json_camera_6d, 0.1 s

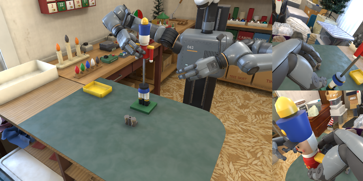R 28 -178 878, 81 56 19, -17 52 -84, 42, tips 17 18 123, 26 77 125, 6 76 124, -14 43 56. L 201 -81 830, -65 19 74, 64 -40 66, 36, tips 17 -20 123, 26 -73 125, 6 -73 124, -13 -41 66. Camera 604, -1 -86 -51
{"right": {"position": [0.028, -0.178, 0.878], "rotation": [0.567, -0.643, -0.515, -0.169, 0.521, -0.837], "gripper": 0.042, "thumb": [0.017, 0.018, 0.123], "index": [0.026, 0.077, 0.125], "middle": [0.006, 0.076, 0.124], "ring": [-0.014, 0.043, 0.056]}, "left": {"position": [0.201, -0.081, 0.830], "rotation": [-0.418, -0.898, -0.135, 0.636, -0.396, 0.663], "gripper": 0.036, "thumb": [0.017, -0.020, 0.123], "index": [0.026, -0.073, 0.125], "middle": [0.006, -0.073, 0.124], "ring": [-0.013, -0.041, 0.066]}}

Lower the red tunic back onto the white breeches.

{"right": {"position": [0.028, -0.174, 0.880], "rotation": [0.567, -0.643, -0.515, -0.169, 0.521, -0.836], "gripper": 0.027, "thumb": [0.018, 0.032, 0.121], "index": [0.026, 0.071, 0.124], "middle": [0.005, 0.069, 0.123], "ring": [-0.013, 0.043, 0.056]}, "left": {"position": [0.201, -0.081, 0.830], "rotation": [-0.418, -0.898, -0.136, 0.636, -0.396, 0.663], "gripper": 0.036, "thumb": [0.017, -0.020, 0.124], "index": [0.026, -0.073, 0.125], "middle": [0.006, -0.073, 0.124], "ring": [-0.013, -0.041, 0.066]}}
